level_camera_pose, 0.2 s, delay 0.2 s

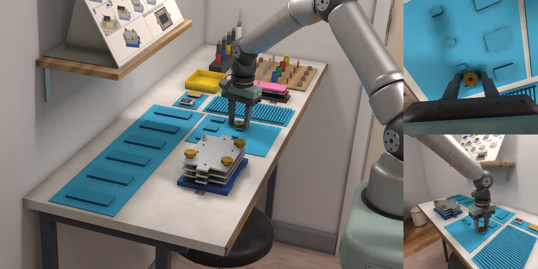R 153 823 1817, 0 100 0, -83 0 56, 42. Camera 839, 2 43 90, 100 -5 0
R538706704500600500417500556042

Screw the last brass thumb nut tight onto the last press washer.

R538706704499600500417500557020
